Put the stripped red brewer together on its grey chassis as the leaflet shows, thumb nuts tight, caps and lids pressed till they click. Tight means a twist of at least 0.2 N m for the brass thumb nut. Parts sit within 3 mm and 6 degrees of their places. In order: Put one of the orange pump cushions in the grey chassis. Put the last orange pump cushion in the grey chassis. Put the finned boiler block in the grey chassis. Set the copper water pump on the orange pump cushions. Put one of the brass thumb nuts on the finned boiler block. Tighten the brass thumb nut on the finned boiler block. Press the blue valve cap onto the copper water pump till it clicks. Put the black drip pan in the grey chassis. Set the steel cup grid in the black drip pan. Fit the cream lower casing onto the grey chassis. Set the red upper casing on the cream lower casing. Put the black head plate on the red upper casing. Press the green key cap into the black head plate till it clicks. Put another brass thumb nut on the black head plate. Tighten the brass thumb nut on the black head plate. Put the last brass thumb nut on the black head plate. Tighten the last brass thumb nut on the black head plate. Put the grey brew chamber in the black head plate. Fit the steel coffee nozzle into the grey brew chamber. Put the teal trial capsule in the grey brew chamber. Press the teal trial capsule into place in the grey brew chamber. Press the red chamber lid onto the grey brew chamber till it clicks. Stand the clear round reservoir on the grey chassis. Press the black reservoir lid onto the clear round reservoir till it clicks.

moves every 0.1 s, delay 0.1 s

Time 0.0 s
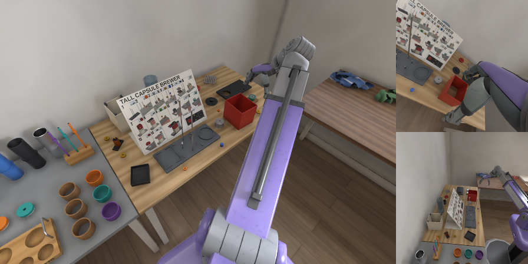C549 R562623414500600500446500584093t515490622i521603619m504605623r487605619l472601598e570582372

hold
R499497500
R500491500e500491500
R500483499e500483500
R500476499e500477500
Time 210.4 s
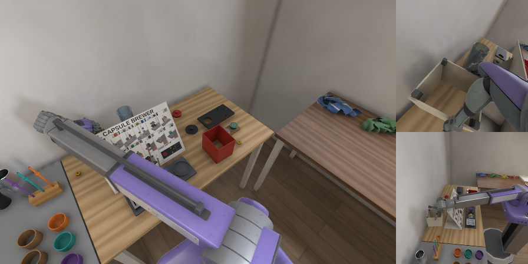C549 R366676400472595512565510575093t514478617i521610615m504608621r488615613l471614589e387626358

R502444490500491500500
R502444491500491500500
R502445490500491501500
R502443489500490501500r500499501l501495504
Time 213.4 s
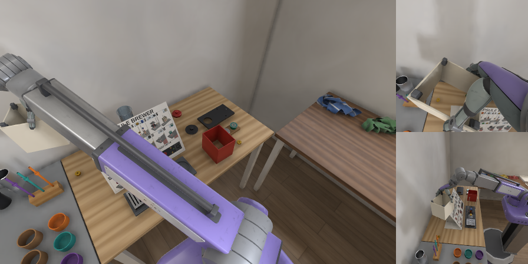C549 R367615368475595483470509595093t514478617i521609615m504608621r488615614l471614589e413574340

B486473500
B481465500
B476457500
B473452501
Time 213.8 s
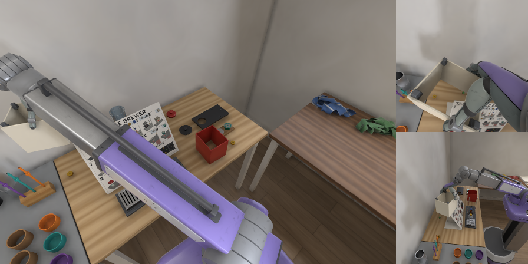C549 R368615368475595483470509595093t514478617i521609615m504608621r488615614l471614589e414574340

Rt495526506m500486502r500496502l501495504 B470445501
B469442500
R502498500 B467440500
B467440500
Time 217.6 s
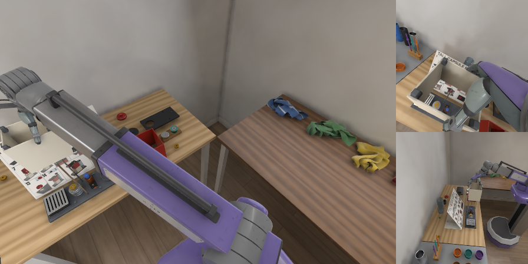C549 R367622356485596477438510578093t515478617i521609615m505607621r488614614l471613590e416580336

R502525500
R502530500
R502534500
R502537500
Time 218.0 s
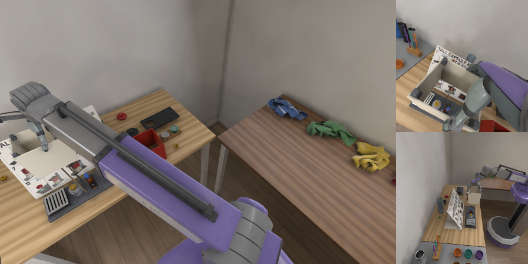C549 R367634356485596476438510578093t515478617i521609615m505607621r488614614l471613590e416590336

R502540500
R502541500t493524506r501496502l502495504
R502540500
R502539499
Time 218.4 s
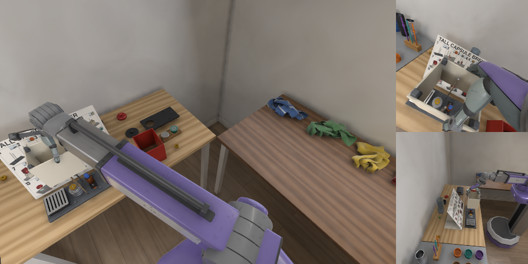C549 R367653356485596476438510578093t515478617i521609615m505607621r488614614l472613590e417608336

R502540499
R502540500
R502539500
R502538500
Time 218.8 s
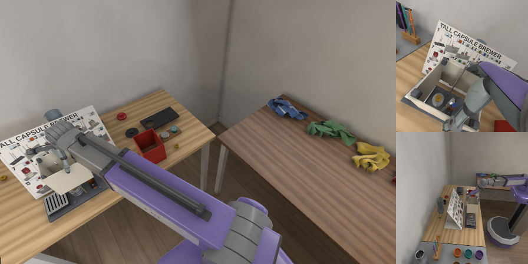C549 R367671356485596476438510578093t515478617i521609615m505607621r488615614l472613590e417624336

R502535500
R502531500
R501524500
R501519500
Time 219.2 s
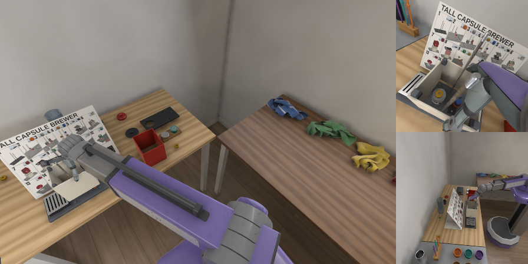C549 R368687356485596476438510578093t515478617i521609615m505607621r488615614l472613590e417635336

R502514500
R502507500t492524506i501487504m500483502r501495502l500496503
hold
hold
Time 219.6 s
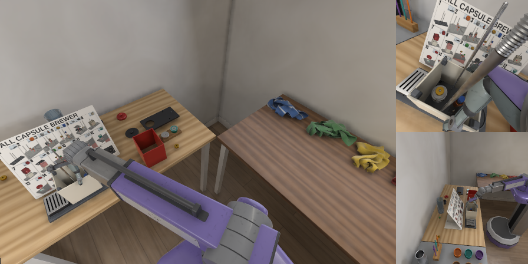C549 R368692356485596477438509578093t515478617i522609615m505607621r488614614l472613590e417639336

Rr500496502l500498502
hold
R501500500500500501500
R501501500499500502500r500495502l501496504
R501502500
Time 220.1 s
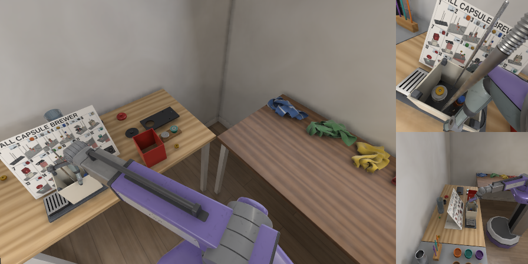C549 R367693356484596476438509578093t514478617i522609615m505607621r488615614l472614589e417640336

R501502500
R501502499
R501502499
R501502500t494523506r500497501l500495504
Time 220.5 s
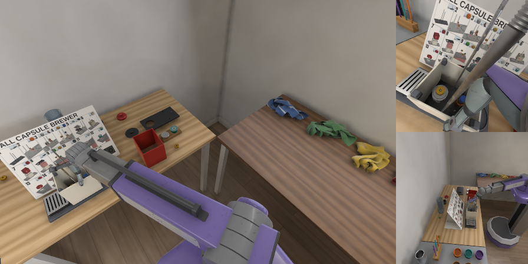C549 R367694356484596476438509578093t514478617i522609615m505607621r488614614l472614589e418641336

R501502500
hold
R502500500r500498501l500497503
hold
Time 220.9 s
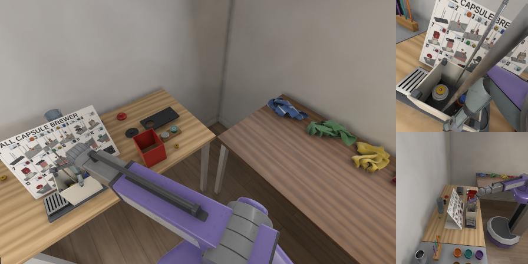C549 R367695356484596476438509578093t514478617i522609615m505607621r488614614l472614589e417642336

hold
R501500499l501495504
R500500498
hold
R502500498
R503500499500501500500t495523506l500497503
R504500500500502500500
R504500501500500500500
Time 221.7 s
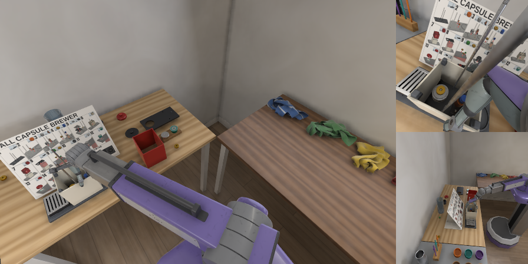C549 R367695356484596476439509579093t514478617i522609615m505608621r488615613l472614588e417642335

R503500502500498500500l500495505
R501500501
R500500500500501501500
R499500500499502501500
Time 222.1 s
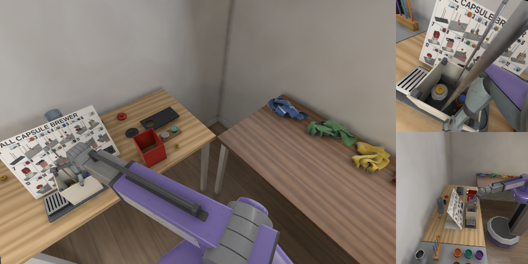C549 R367695356484596476438509578093t515478617i522609615m505607621r488614614l472613589e417642336

R499499499499502500500
R500500498500500500500
R500500498500499501500
R501500499
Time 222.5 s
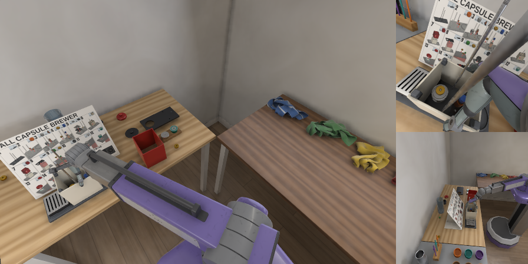C549 R367695356484596476438509578093t514478617i522609615m504607621r488614614l472613589e417642336

R502500500
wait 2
R500500499
R499500498
R500500497
R502500497
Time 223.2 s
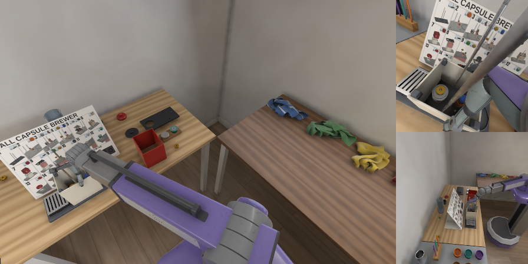C549 R367695356484596476438509578093t514478617i522609615m504607621r488614614l472614589e417642336

R504500498500501500500
R505500500499502500500r501497502l500495504
R504500502499500500500
R503500503t496523506r500495502
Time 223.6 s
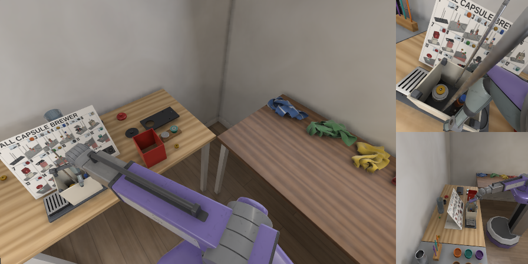C549 R368695356484596477439509579093t514478617i522609615m505608621r488615613l472614589e418642335

R501500502r500493503l500496503
R499500501
R498500500i500487504r500497501l500498502
R498500499500502500500
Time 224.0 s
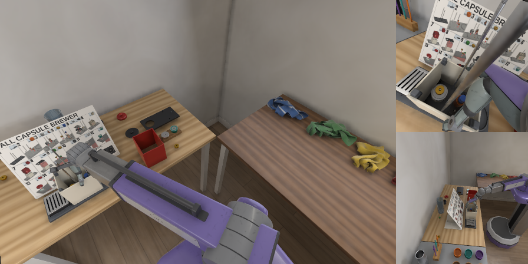C549 R367695356484596476438509578093t516478617i522609615m505607621r488613614l472612590e417642337

R499500497500501501500
R499500497500499501500r500498501l500496504
R501500499
R503500500
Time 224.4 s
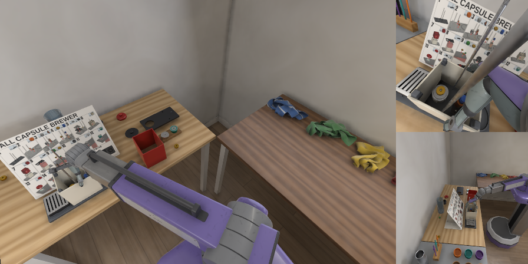C549 R367695356484596476438509578093t514478617i522609615m504607621r488614614l472614589e417642336

hold
R502500500
Rr501497502l500495504
hold
Rt498517505i500490503m500487502r500497501l500496503
Rt498506502i500497501m500496501r500498500l500499501
Rt500499500i500501500m500501500r499500500
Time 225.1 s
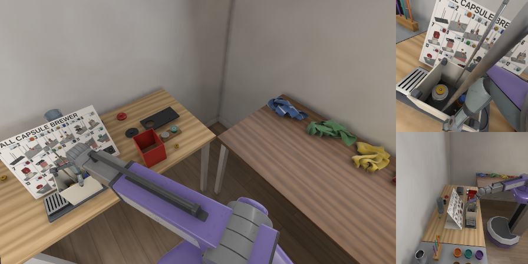C549 R367695356484596476438509578093t516478617i522610614m505608621r488614613l472613589e417642336

R501499500r500501500l500499501
Rt498499499i500499500m500500499r500501499l500501499
R501498500t496499499i500499500m500500499r500501499
R501494500500501500500t497497498i500502498m500502498r500503498l499503497
R501485500t498494496i500507495m500509494r500508494l498505494
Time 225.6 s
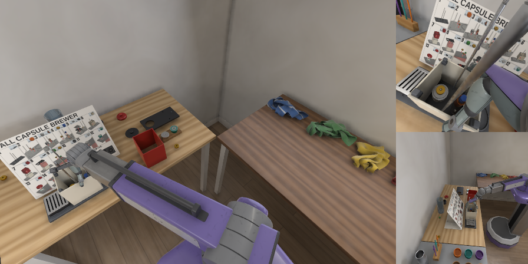C549 R367695356484596476438509578093t515476616i522613613m505610620r488617612l471615587e417642336

R503476501500501500500t500494491i500512491m500514490r500510492l498506493
R512474506500507500500t501495493i500511491r500510492l498506493
R521476512500513501500t501498497i499506496m499507494r500505496l499503497
R527483515500516501500i499501500r499501499l500500499
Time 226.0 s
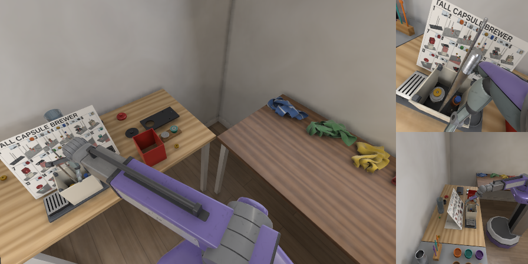C549 R372685358481596478446509584093t513469609i522626603m504624610r488629603l469623579e421633335

R529490516500518500500r499499501l500499502
R530495517500519500500t501500500r500498502l501498502
R531498517500519500500l501498503
R530499517500518500500
